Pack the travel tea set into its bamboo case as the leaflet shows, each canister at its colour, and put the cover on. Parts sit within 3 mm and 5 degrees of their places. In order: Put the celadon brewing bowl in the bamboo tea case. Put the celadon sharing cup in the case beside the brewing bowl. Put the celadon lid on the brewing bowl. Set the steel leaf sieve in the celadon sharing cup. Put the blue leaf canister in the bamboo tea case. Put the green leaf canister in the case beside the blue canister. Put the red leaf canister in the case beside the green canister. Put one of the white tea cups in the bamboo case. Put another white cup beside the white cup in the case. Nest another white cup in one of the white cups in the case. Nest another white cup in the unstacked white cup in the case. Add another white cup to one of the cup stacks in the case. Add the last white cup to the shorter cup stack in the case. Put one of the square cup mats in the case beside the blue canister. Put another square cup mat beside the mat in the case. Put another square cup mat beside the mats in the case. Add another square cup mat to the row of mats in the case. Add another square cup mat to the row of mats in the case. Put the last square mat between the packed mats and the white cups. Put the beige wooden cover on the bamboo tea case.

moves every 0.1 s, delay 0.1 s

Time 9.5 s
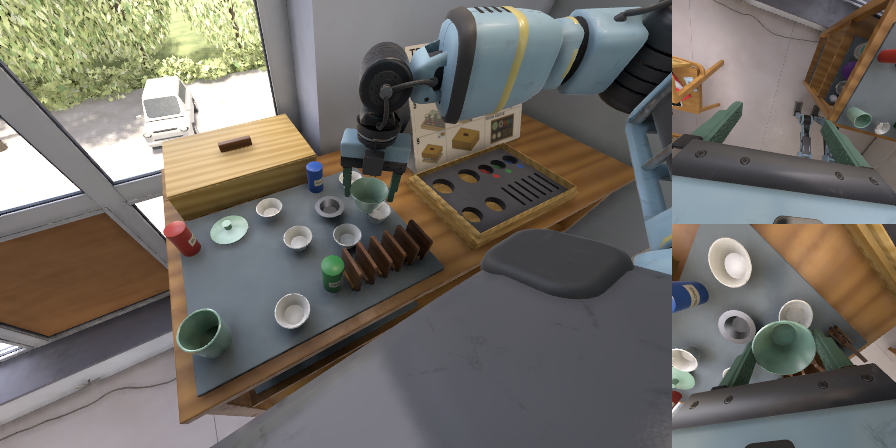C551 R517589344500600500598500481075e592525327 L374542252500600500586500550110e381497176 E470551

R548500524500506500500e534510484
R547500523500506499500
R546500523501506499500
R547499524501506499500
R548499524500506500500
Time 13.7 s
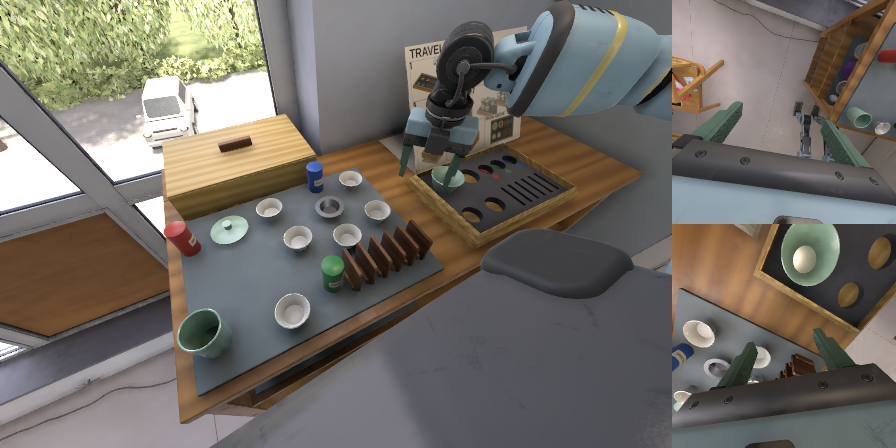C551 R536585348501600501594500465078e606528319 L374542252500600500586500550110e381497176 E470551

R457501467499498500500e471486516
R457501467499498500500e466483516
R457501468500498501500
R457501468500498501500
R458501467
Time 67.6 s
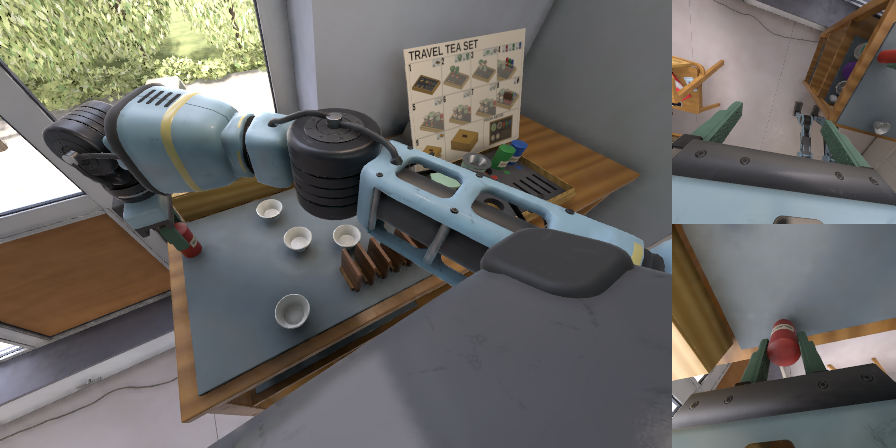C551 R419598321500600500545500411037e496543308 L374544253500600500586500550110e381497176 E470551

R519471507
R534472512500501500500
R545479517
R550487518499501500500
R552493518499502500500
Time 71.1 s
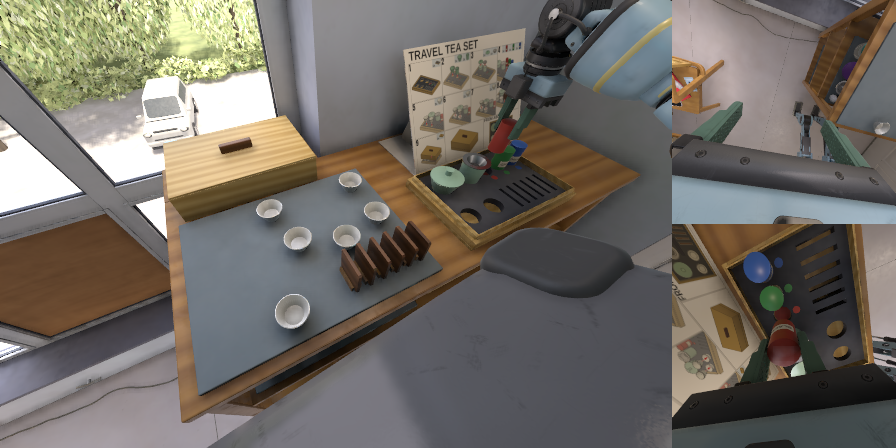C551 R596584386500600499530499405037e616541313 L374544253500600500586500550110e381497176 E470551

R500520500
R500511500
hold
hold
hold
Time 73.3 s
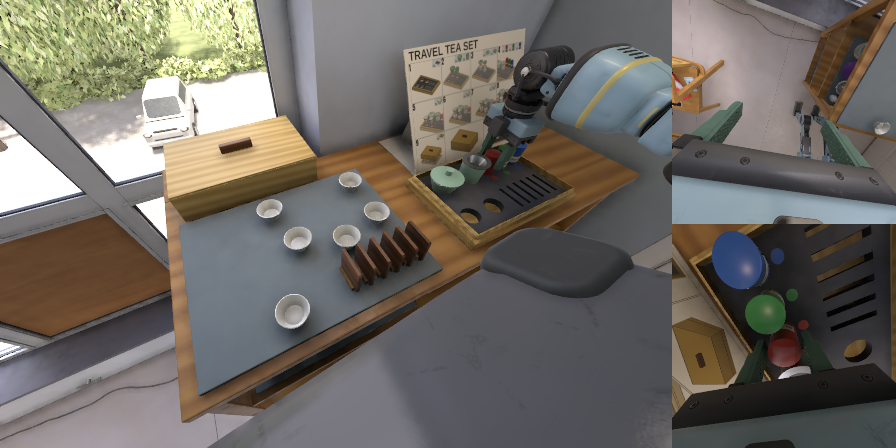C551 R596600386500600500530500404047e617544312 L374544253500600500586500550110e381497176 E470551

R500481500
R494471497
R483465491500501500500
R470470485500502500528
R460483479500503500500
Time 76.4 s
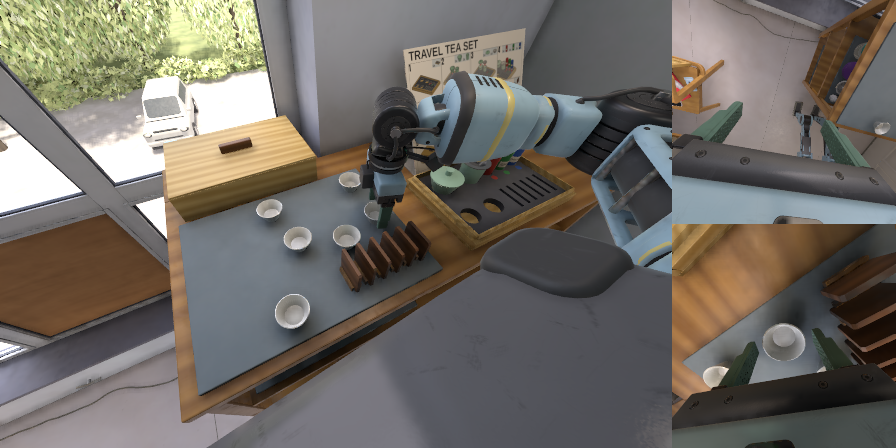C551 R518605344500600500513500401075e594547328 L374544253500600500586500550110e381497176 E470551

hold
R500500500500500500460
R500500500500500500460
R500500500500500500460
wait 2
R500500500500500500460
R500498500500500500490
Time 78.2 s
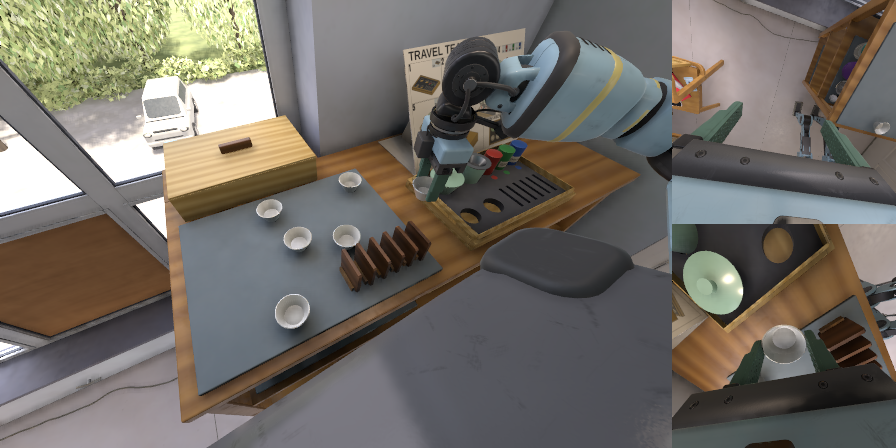C551 R548589348500600500505500400056e618543311 L374544253500600500586500550110e381497176 E470551

R550509506500504499500
R550510505500503499500
R550510506500503500500
R548510506500504500500
R543509505e512502479 Le500500501
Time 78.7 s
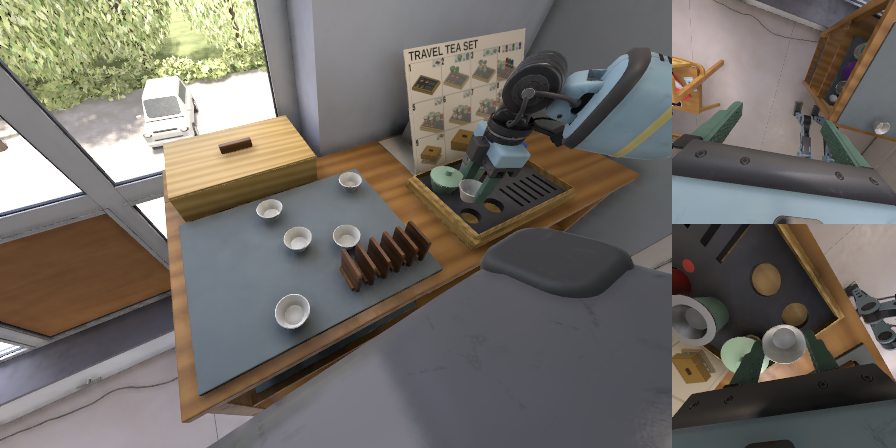C551 R575594352500600500499500400056e630542295 L374544253500600500586500550110e381497176 E470551

R535507504500502499500
R523504503500502500500
R514503501
R507501501
hold
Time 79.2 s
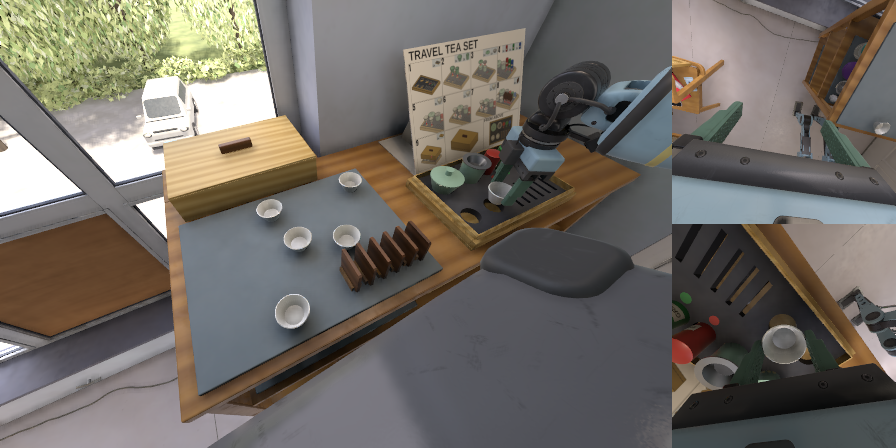C551 R589597354500600500495500400056e633543289 L374544253500600500586500550110e381497176 E470551

R500500500
hold
hold
R500502500
R500505500
R501508500
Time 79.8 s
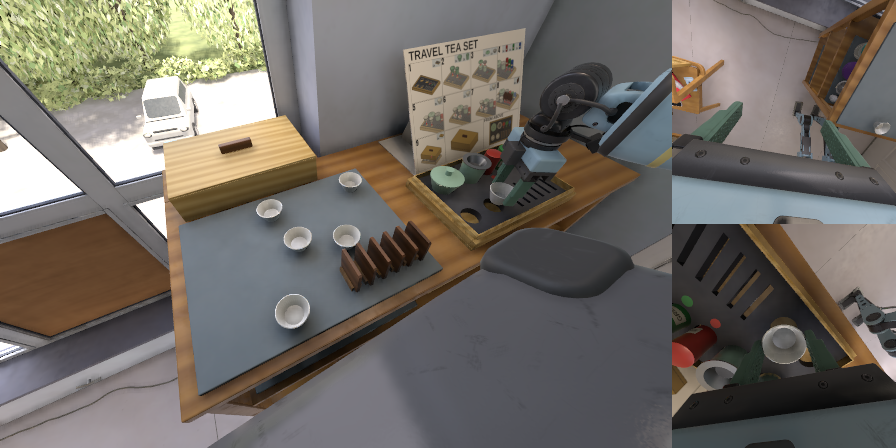C551 R589598354500600500495500400056e633543289 L374544253500600500586500550110e381497176 E470551

R500510500
R500511500
R500510500
R500509500
R500509500
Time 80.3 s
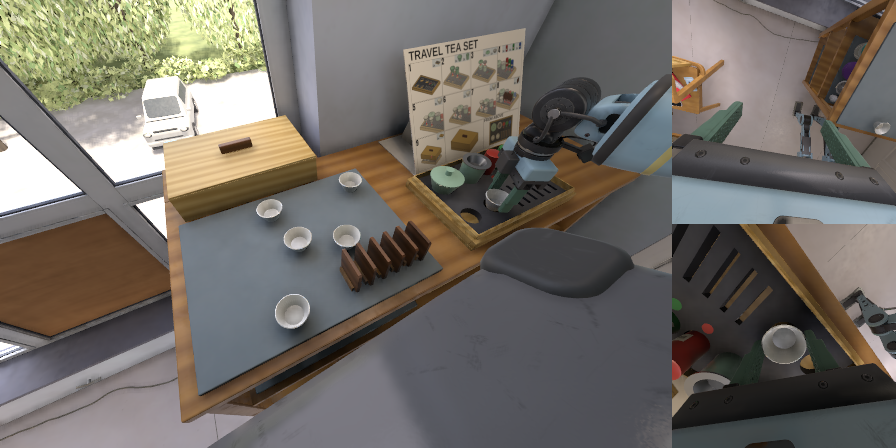C551 R589604354500600500495500400056e633543290 L374544253500600500586500550110e381497176 E470551

hold
hold
R500500500
hold
R500500500500500500512
hold
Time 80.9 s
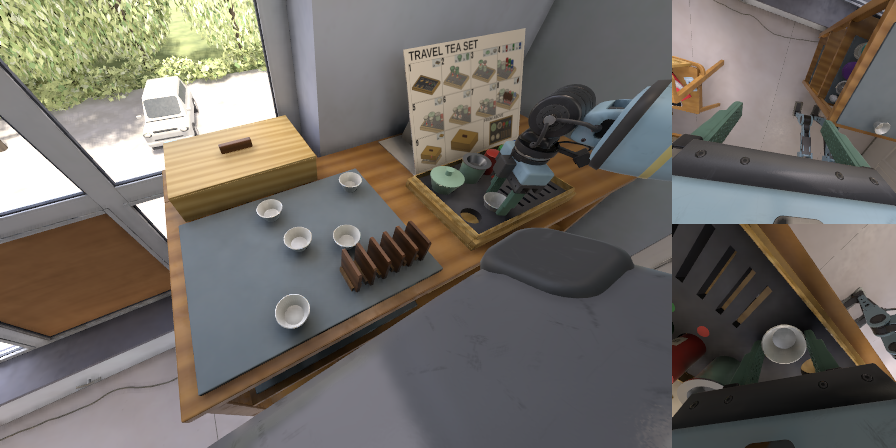C551 R589605354500600500495500400063e633543290 L374544253500600500586500550110e381497177 E470551

hold
hold
R500498500
R498489500
R494478501500500500508
R483469504
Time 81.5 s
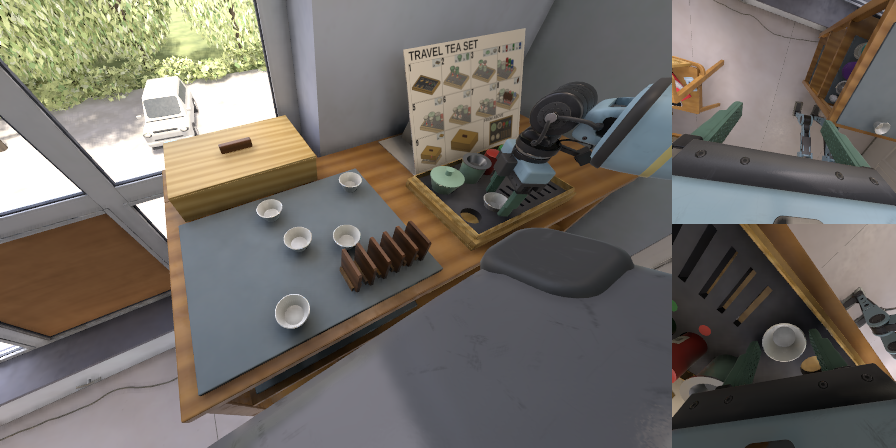C551 R589602354500600500495500400069e633542290 L374544253500600500586500550110e381497176 E470551

R471467506
R460474509
R454484510
R451493510
R448498511
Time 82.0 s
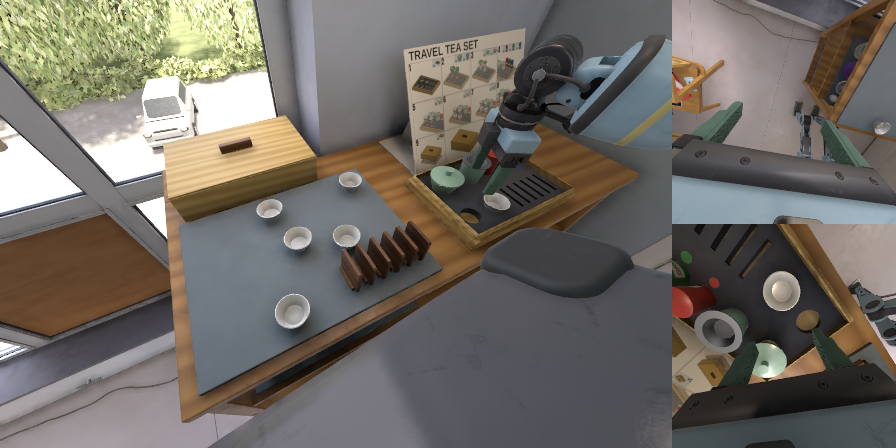C551 R570589357500600500495500400076e623542305 L374544253500600500586500550110e381497177 E470551

R448503511e469498535
R449506511
R449507511
R449509510
R450509510
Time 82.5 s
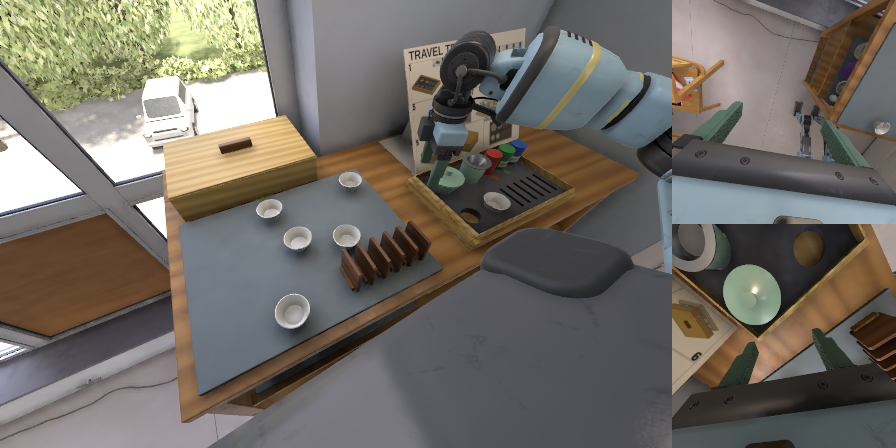C551 R541591363500600499495499400076e604543322 L374544253500600500586500550110e381497177 E470551

R449509511
R449509511
R451508510
R455507509e460500514
R463506507
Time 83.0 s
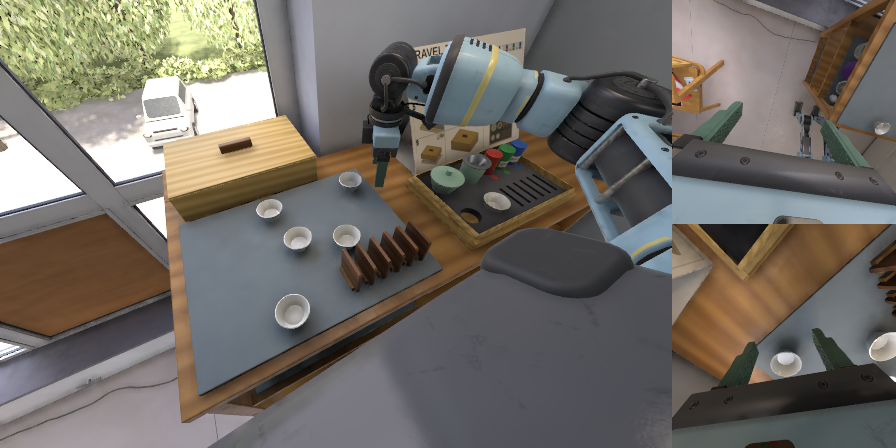C551 R514595368500600499495499400076e581544333 L374543253500600500586500550110e381497176 E470551

R474504505
R484503503
R492502502
hold
R500500501
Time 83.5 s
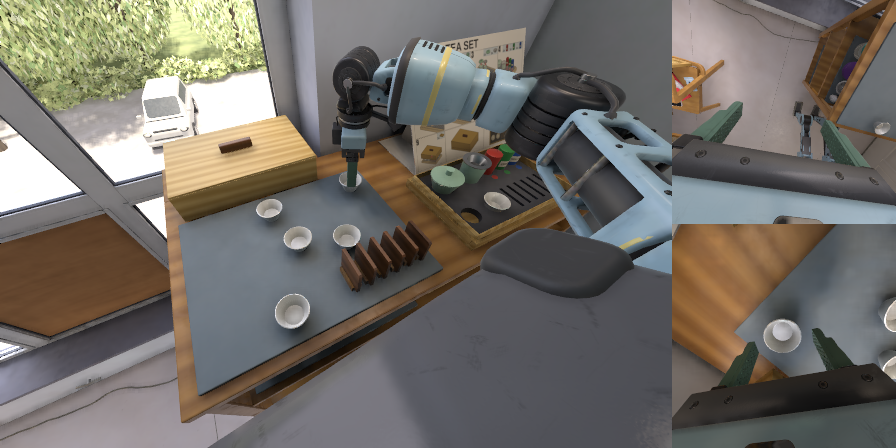C551 R504597370500600499495499400076e573544335 L374543252500600500586500550110e381497176 E470551

hold
hold
hold
R500508500
R501515501
R501518501
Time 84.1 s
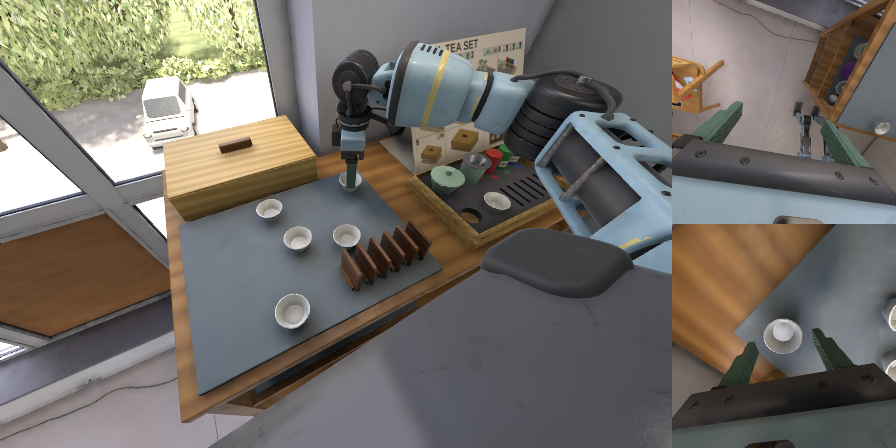C551 R504600370500600500495500400076e573546335 L374543252500600500586500550110e381497176 E470551

R500515501
R500509500
hold
hold
R500500500500500500460
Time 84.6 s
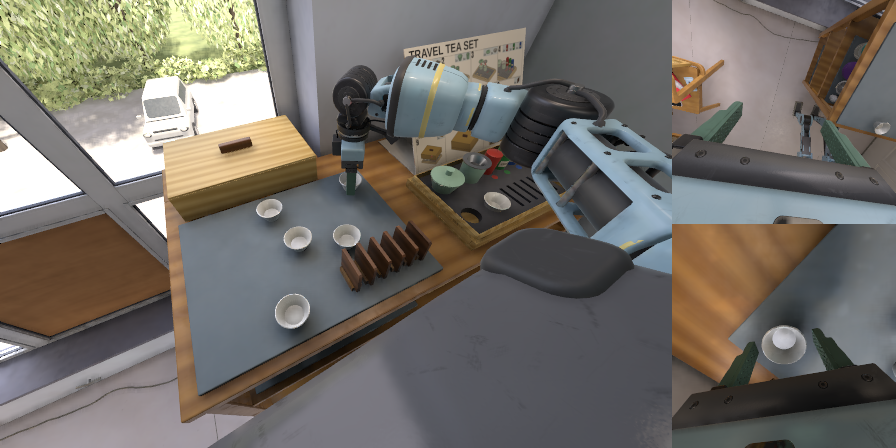C551 R504604370500600500495500400076e573548335 L374543252500600500586500550110e381497176 E470551

R500500500500500500460
R500500500500500500460
R500500500500500500460
R500498500500500500490
R502489499500500500490
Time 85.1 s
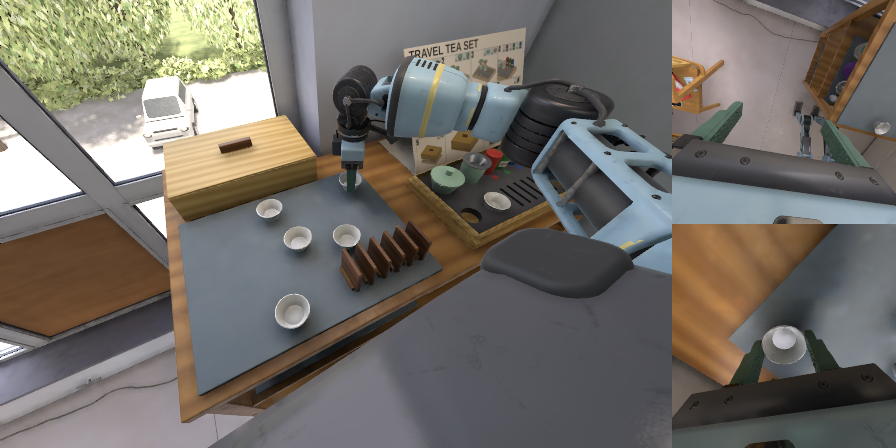C551 R504604370500600500495500400056e573547335 L374543252500600500586500550110e381497176 E470551

R505478498500500500490
R516469494
R528467490
R539475486
R544485483
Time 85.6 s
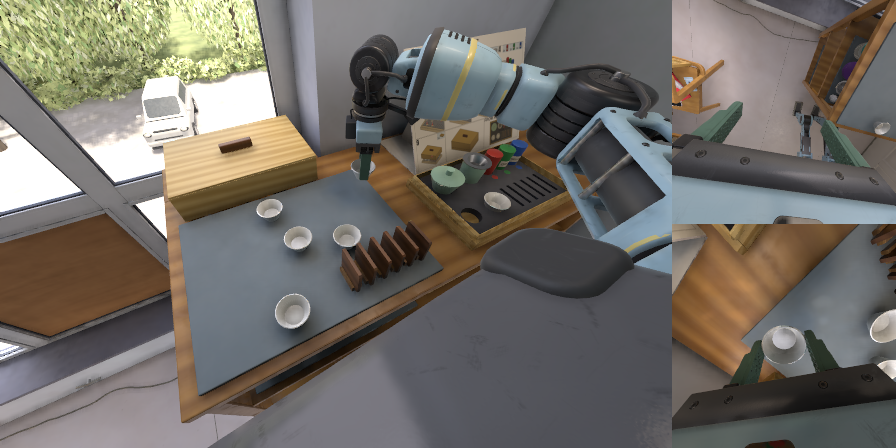C551 R515590366500600500496500400056e585542332 L374543252500600500586500550110e381497176 E470551

R547493481
R549499481e547497476
R549503481
R548505481
R548507481
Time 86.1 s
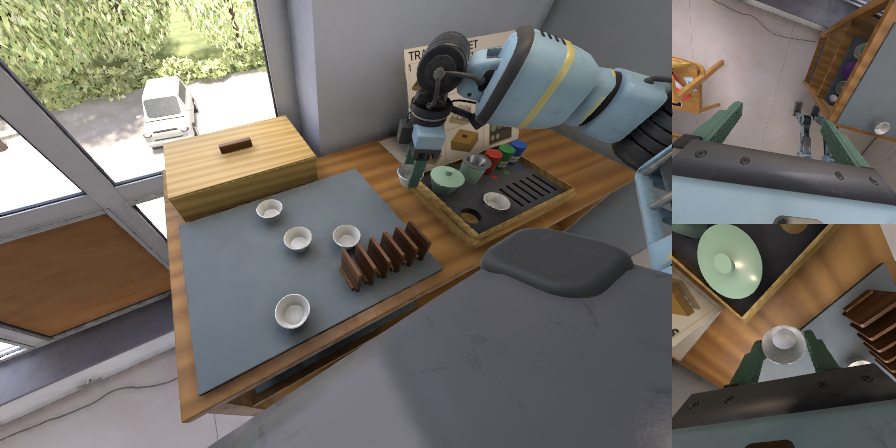C551 R541590357500600500495500400056e609542319 L374544253500600500586500550110e381497176 E470551

R548507482
R548507481
R546507482
R541507484
R534507487
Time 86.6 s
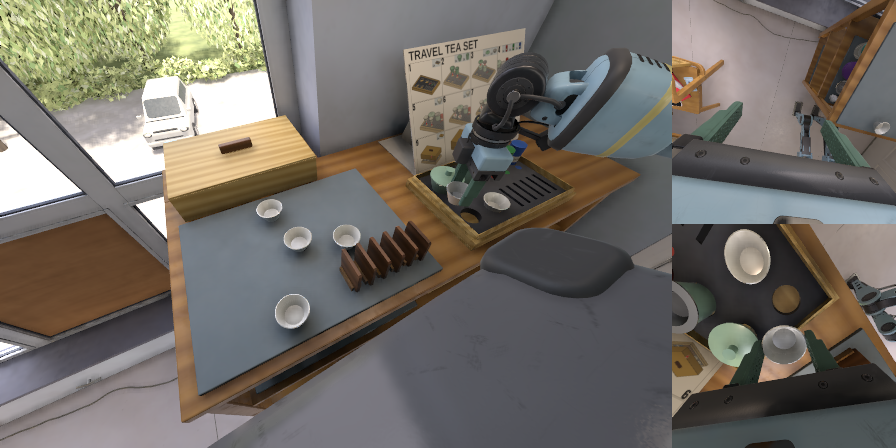C551 R566594347500600500496500400056e627543299 L374544253500600500586500550110e381497177 E470551

R522508491
R511508496
R504505499
R501502500
hold
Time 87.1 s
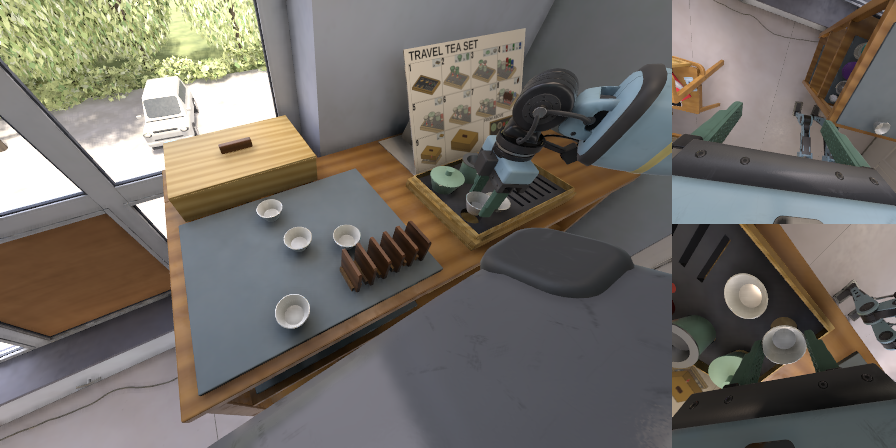C551 R573597345500600500495500400056e631542293 L374544253500600500586500550110e381497176 E470551

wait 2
R500502500
R501505500
R501508500
R500510500
R500510500
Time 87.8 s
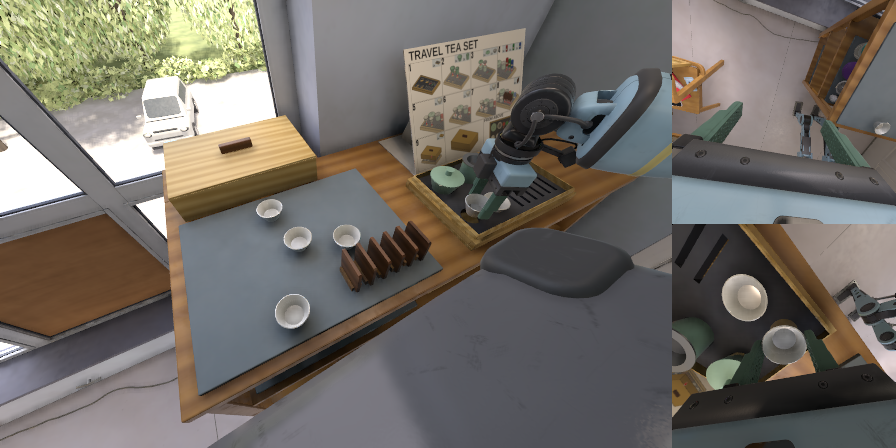C551 R573600345500600500495500400056e631543293 L374544253500600500586500550110e381497177 E470551

R500510500
R500510500
R500509500
R500505500
hold
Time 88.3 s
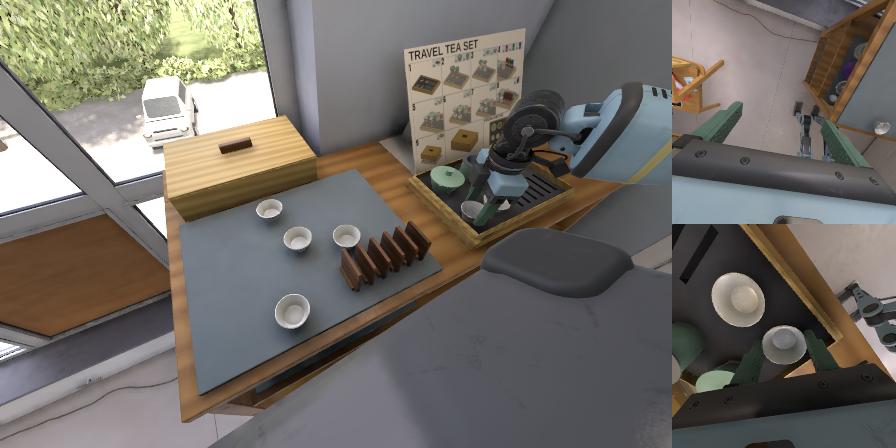C551 R573605345500600500495500400056e631543294 L374544253500600500586500550110e381497176 E470551

hold
R500500500500500500512
hold
hold
hold
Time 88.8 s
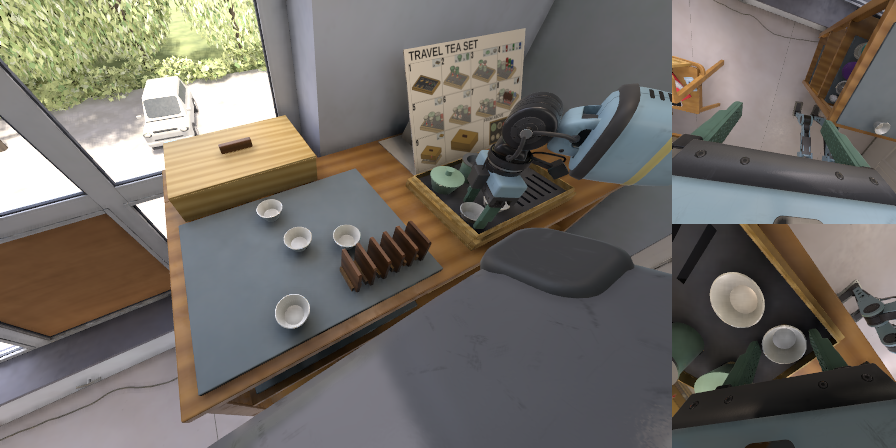C551 R573605345500600500495500400068e631543294 L374544253500600500586500550110e381497177 E470551

R499498499
R497489499
R491479498500502500508
R478475495500506500500
R465476492500510500500
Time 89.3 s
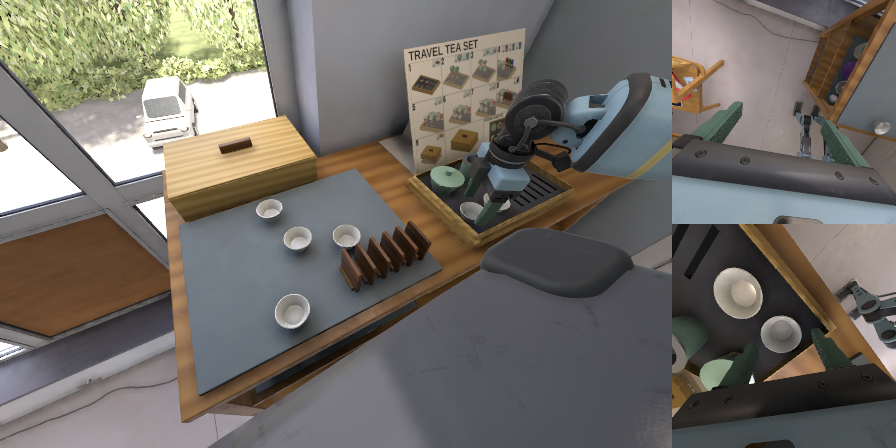C551 R568598344500600500491500400076e629543296 L374544253500600500586500550110e381497177 E470551

R456482490500512500500
R451488489500513500500
R450493488500514500500e473499534
R449496487500515500500e470496534
R450498488500515500500
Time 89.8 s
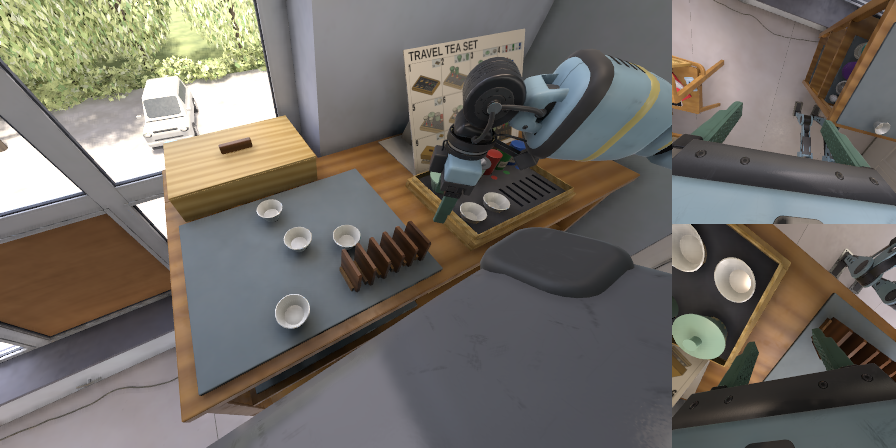C551 R543592337500600500467500406076e616542313 L374544253500600500586500550110e381497177 E470551

R449498487500514500500
R450498487500514501500
R450499488500514501500
R450500488500515500500
R451502488500514500500e451499522
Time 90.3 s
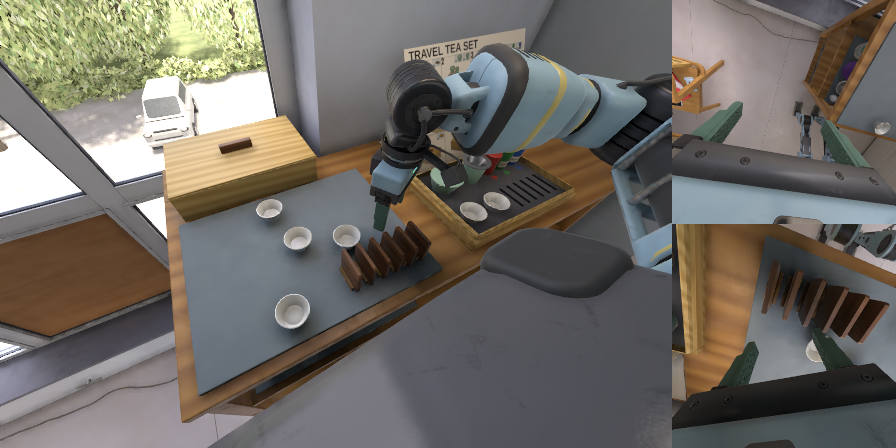C551 R515591330501600500443500418076e592542329 L374544253500600500586500550110e381497177 E470551

R458508490500512501500e461499515
R468513492500509501500
R482514495
R493512498
R498507500
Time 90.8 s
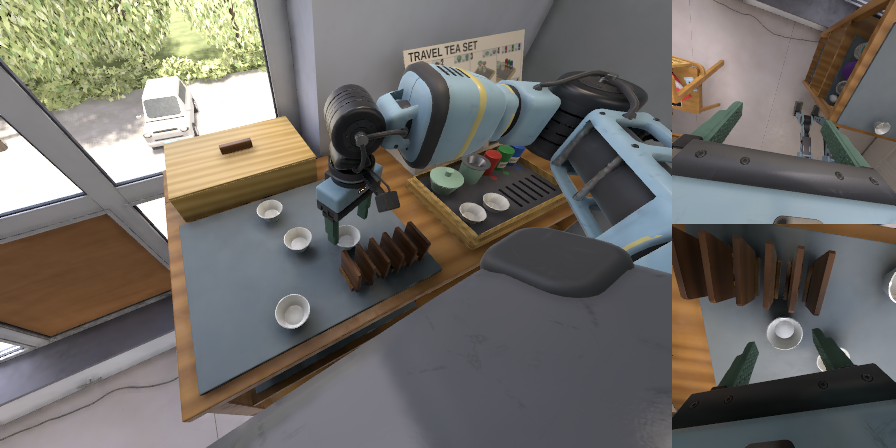C551 R501597326500600499433500426076e578544334 L374544253500600500586500550110e381497177 E470551

R499503500500501500500
hold
hold
hold
R501508500 Le501505501
R501517500501499501500
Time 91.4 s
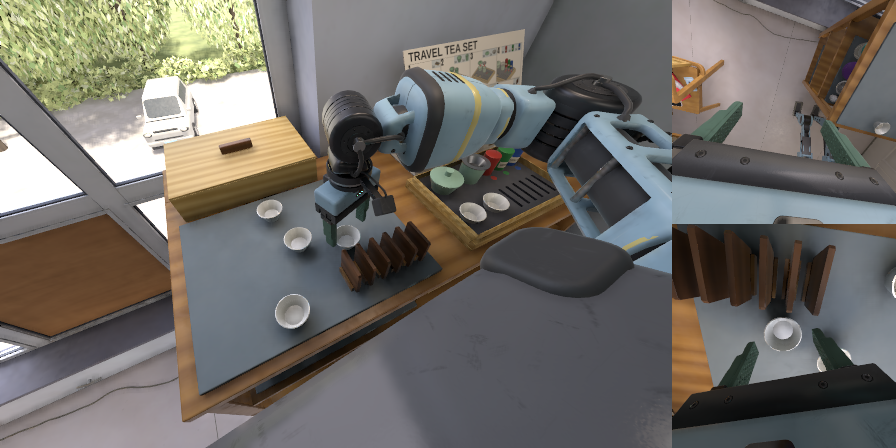C551 R500598326500600500432500427076e578546334 L374544253500600500586500550110e381498177 E470551

R501518500
R500514501
R500510500
hold
hold
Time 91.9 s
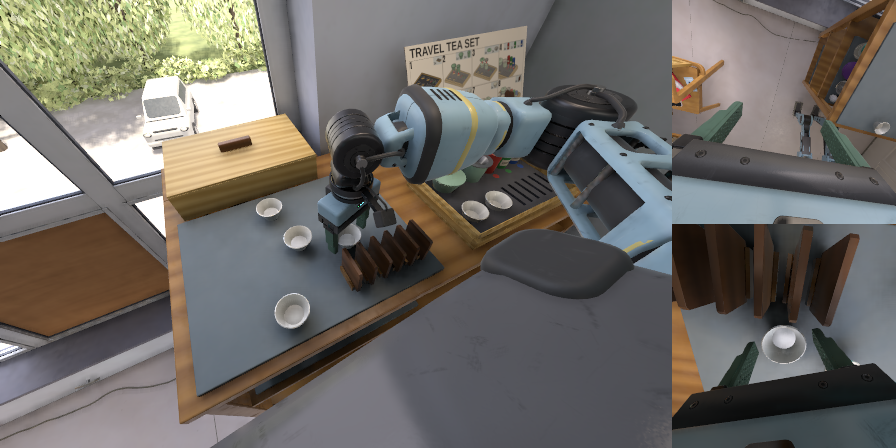C551 R501604326499600500432500426076e579548333 L374542252500600500586500550110e381496176 E470551

R500500500500500500460
R500500500500500500460
R500500500500500500460
R500500500500500500460
R501498500500500500490
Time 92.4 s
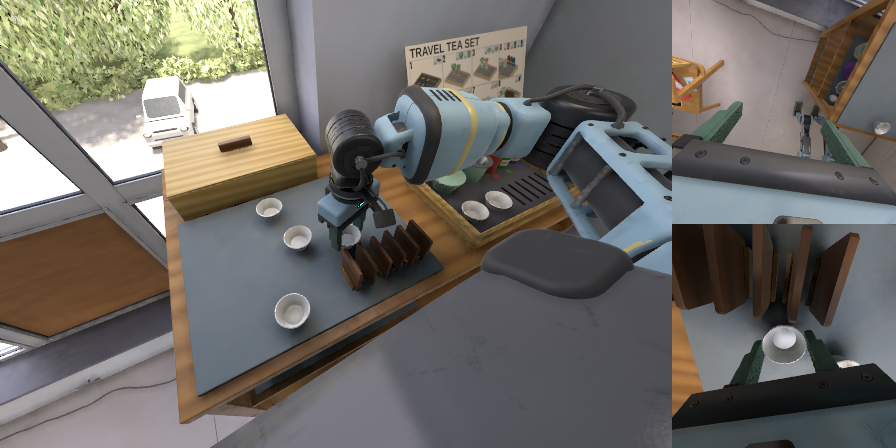C551 R501604326499600500432500426055e579548333 L374542252500600500586500550110e381497176 E470551

R502488501500500500490
R505475502500500500490
R516465505500498500500
R528462508500497500500
R540469512499496499500e537485486
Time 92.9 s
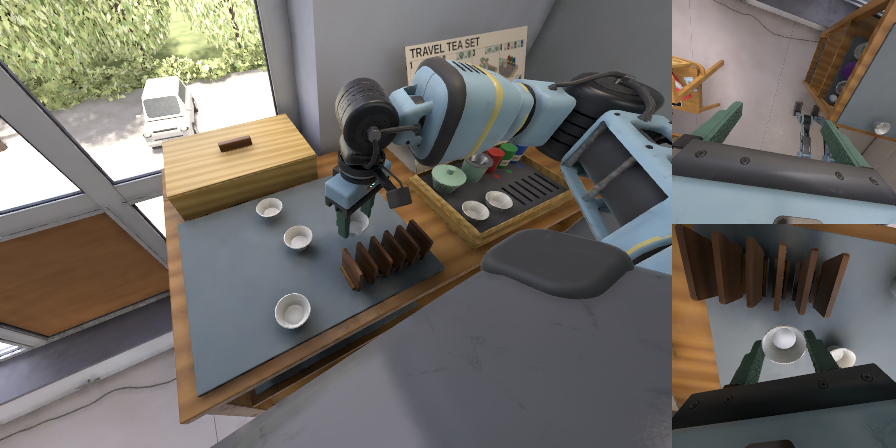C551 R508590328499600501434500425055e586542331 L374542252500600500586500550110e381497176 E470551

R548479514499495499500
R552488515500494499500
R553495515500494500500
R553500515500494499500
R553503515500494499500
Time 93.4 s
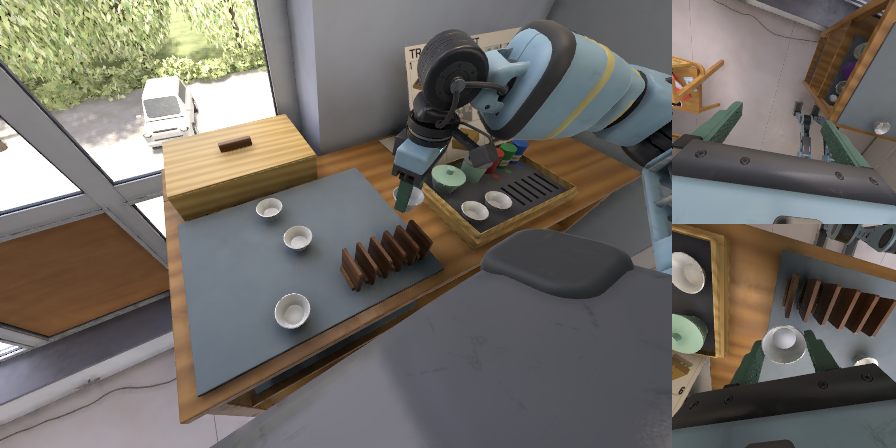C551 R535584336499600500443500418055e610541318 L374542252500600500586500550110e381497176 E470551

R553505516500494499500
R553507516500494500500
R553508515500494500500
R553507515500494499500
R553507515500494499500
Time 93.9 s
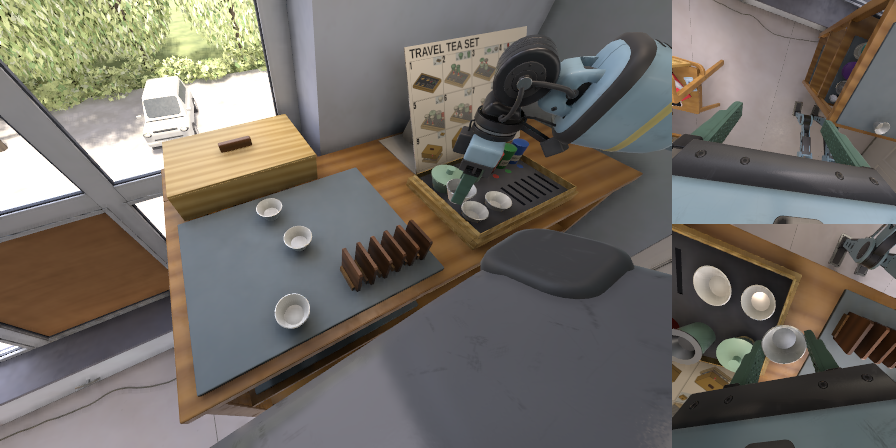C551 R564588345500600500452500412055e627542300 L374542252500600500586500550110e381497176 E470551

R552507515500494500500
R548507514500494500500e513502480
R543507513500495499500e509502484
R529508509500497499500e506502491
R516509505
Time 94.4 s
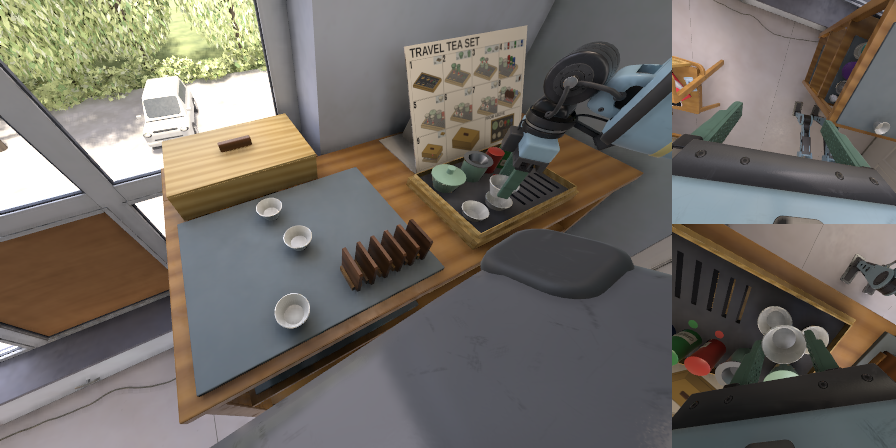C551 R588592353500600499461499408055e633542290 L374542252500600500586500550110e381497176 E470551

R507507502500499500500
hold
R500500500
R500500500
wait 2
R500502501
R500505501
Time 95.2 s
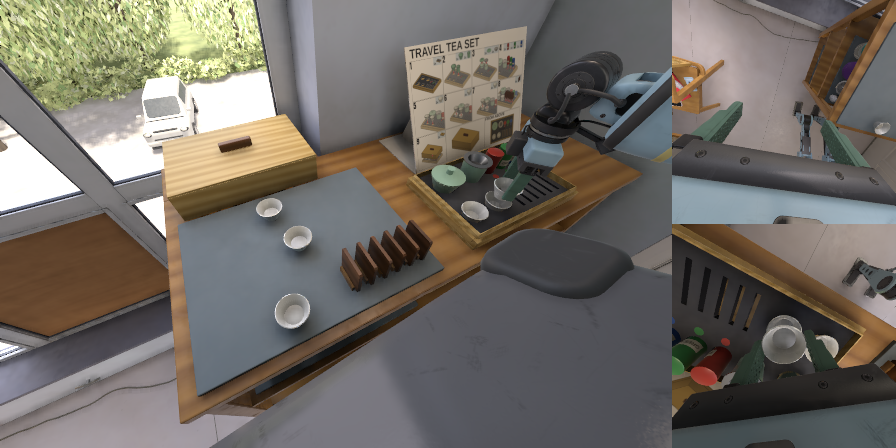C551 R589594353500600500461499408055e633543289 L374542252500600500586500550110e381497176 E470551

R499508500
R499509500
R500509500
R500510500
R500510500
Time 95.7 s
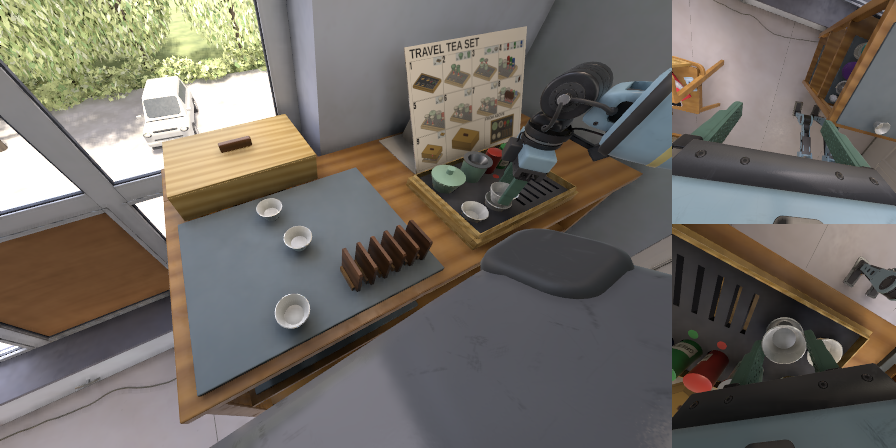C551 R589598354500600499461499408055e633543289 L374542252500600500586500550110e381497176 E470551

R500509500
R500505500
hold
hold
R500500500500500500513
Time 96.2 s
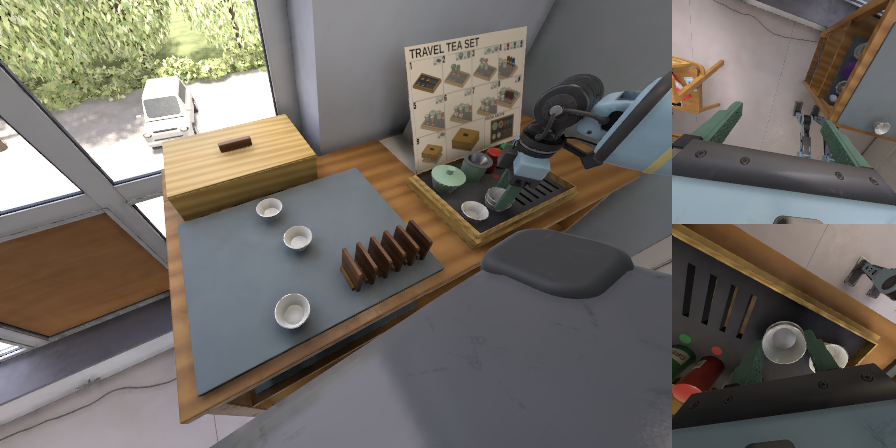C551 R589602353500600499461499408055e633543289 L374542252500600500586500550110e381497176 E470551

hold
hold
hold
R499498500
R497488499
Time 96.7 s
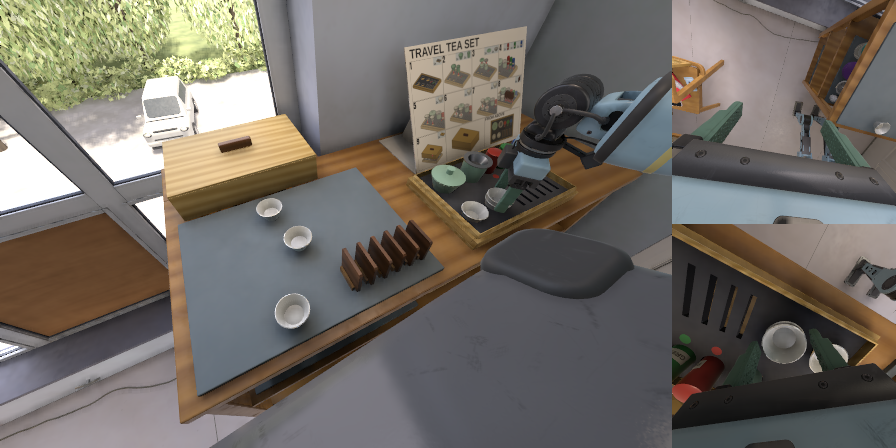C551 R589601353500600499461499408068e633543289 L374542252500600500586500550110e381497176 E470551

R492477498500500500507
R478471495
R464471492
R454479490
R450489488500500500500
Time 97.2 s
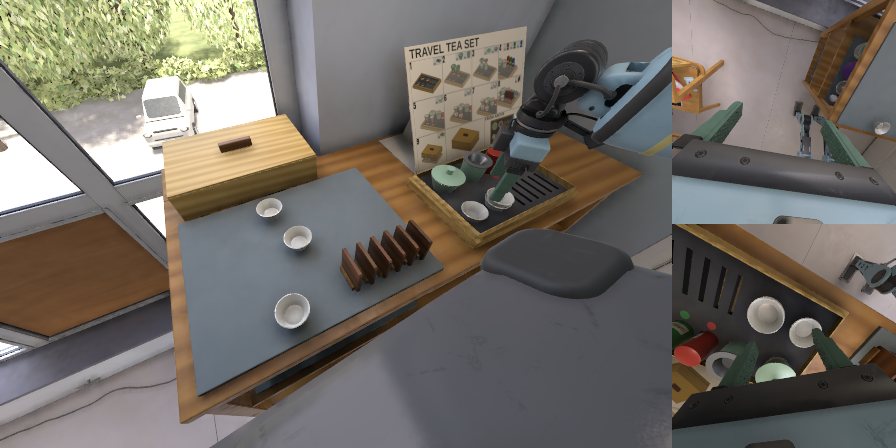C551 R575588350500600500461500408075e630542295 L374542252500600500586500550110e381497176 E470551

R447495487
R447499487
R446502487
R447504487e472499532
R447505487e467497532
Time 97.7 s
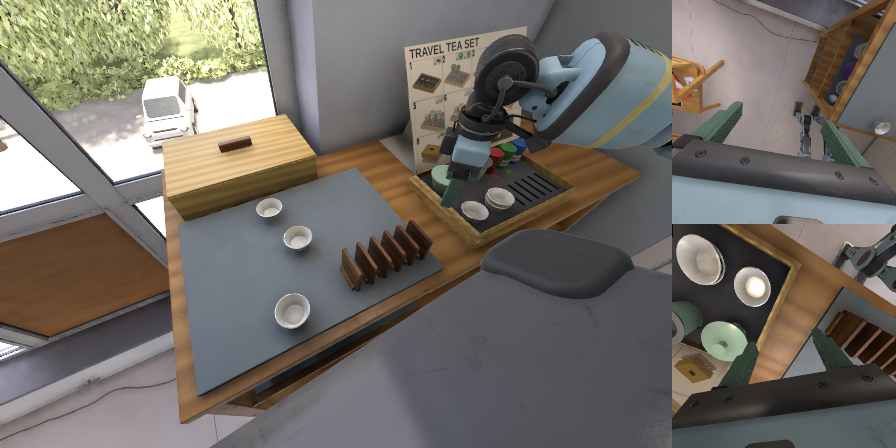C551 R546588342500600499461500408075e617542312 L374542252500600500586500550110e381497176 E470551

R448504488e464498531
R447505487e461500530
R447505487e458500528
R447505487500500501500
R447505487
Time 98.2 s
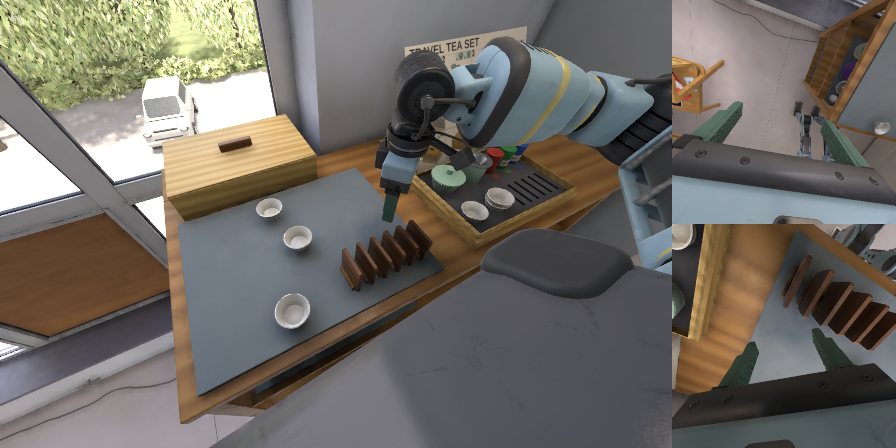C551 R518590335500600499461500408075e595542327 L374543252500600500586500550110e381497176 E470551

R447505487
R447504488
R447504487e447499513
R448505487e450498509
R452504488
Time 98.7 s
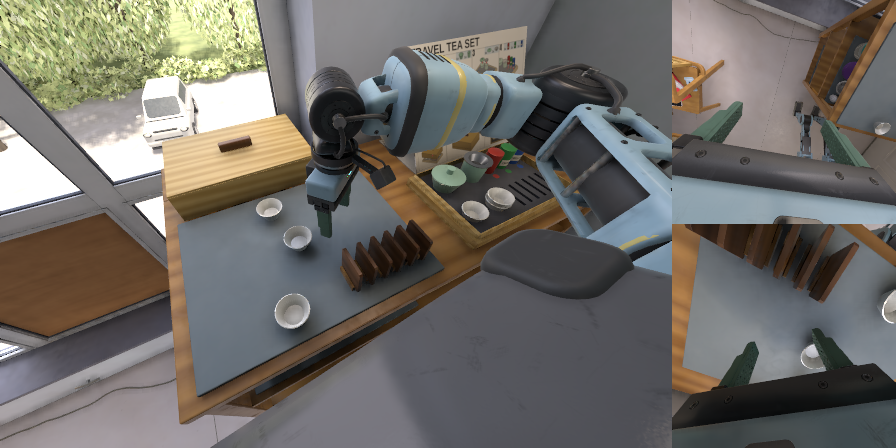C551 R489592327500600499461500408075e566542335 L374542252500600500586500550110e381496176 E470551

R459505490
R472508493
R484508497
R493505499
R498503499
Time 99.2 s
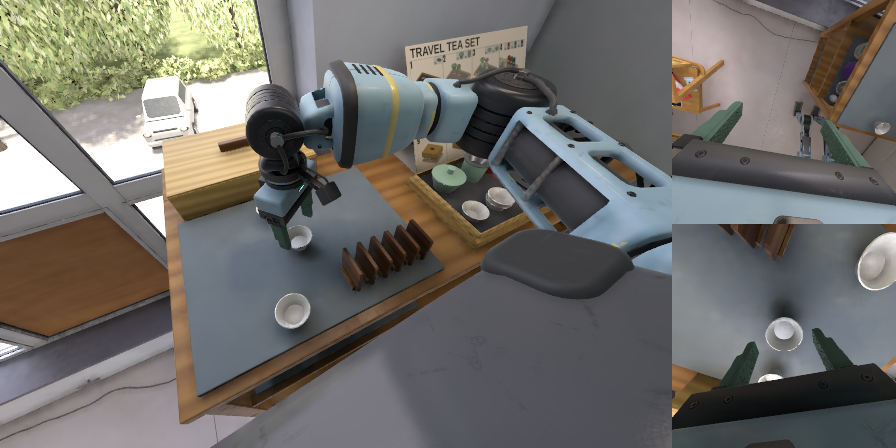C551 R476596324500600499461500408075e552544336 L374542252500600500586500550110e381496176 E470551

hold
hold
hold
R501508500
R501516500
R501519500501500500500
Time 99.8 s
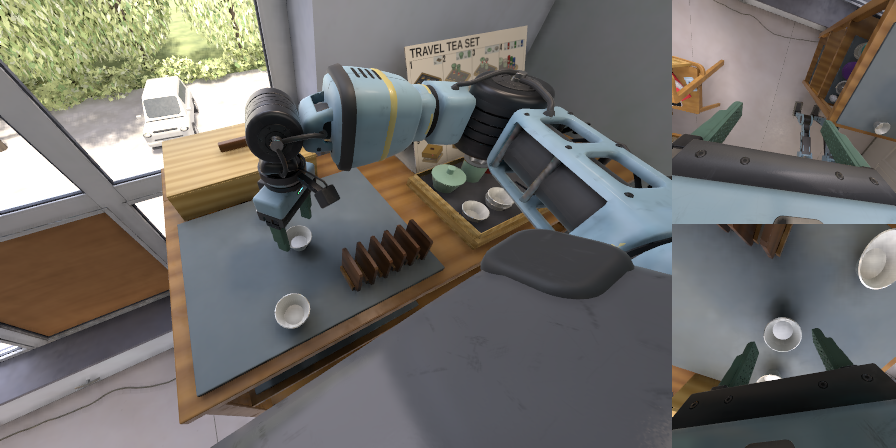C551 R476598324500600499461499408075e553546336 L374542252500600500586500550110e381496176 E470551

R501516501
R500509500
R500503500
hold
R500500500500500500460
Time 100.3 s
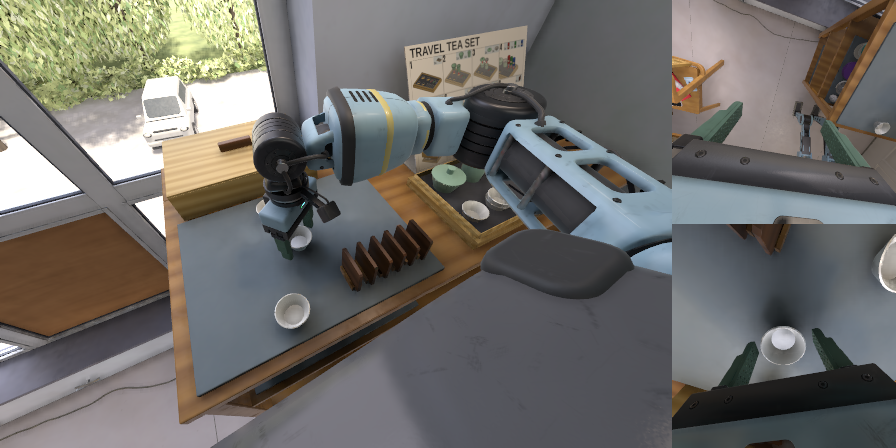C551 R476604324500600500461500408075e553548335 L374542252500600500586500550110e381496176 E470551

R500499500500500500460
R500499500500500500460
R500500500500500500460
R500498500500500500490
R502488501500500500490
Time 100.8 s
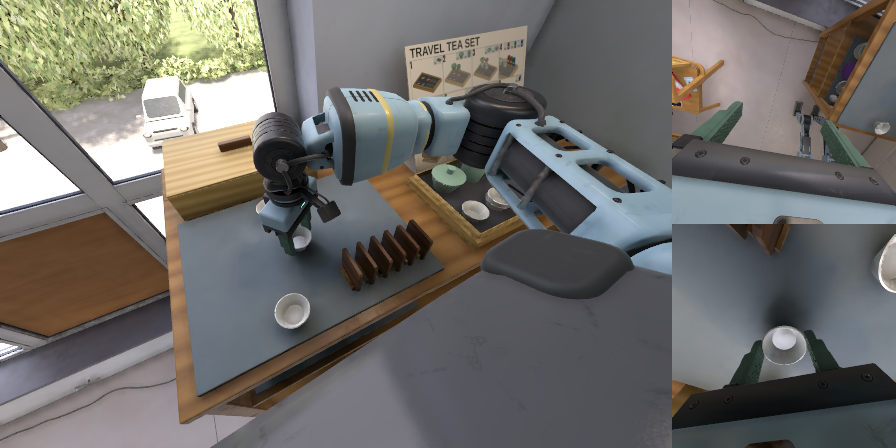C551 R476604324500600500461500408056e553548335 L374542252500600500586500550110e381496176 E470551

R505475501500500500490
R514465503
R524461505500499500500
R536466508499498500500e535481498
R545475509499497500500
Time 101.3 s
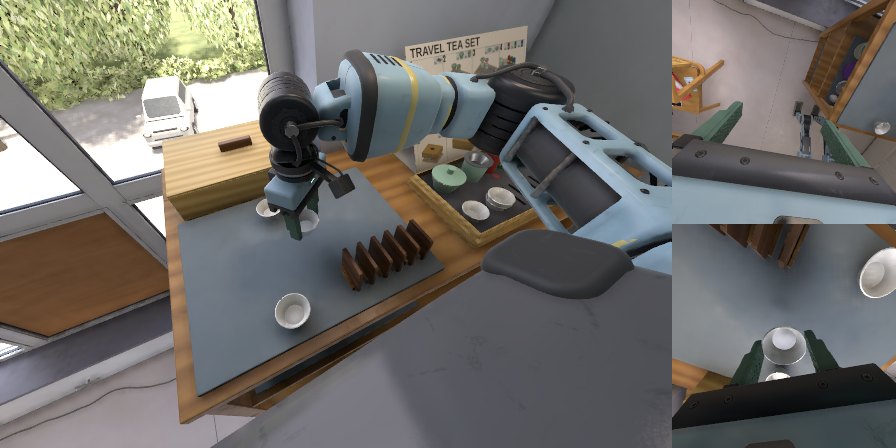C551 R484588326499600501462500407056e563540336 L374542252500600500586500550110e381496176 E470551

R550485510500497500500
R552493510500497499500
R553497510500497499500
R553501510
R552505510499498499500
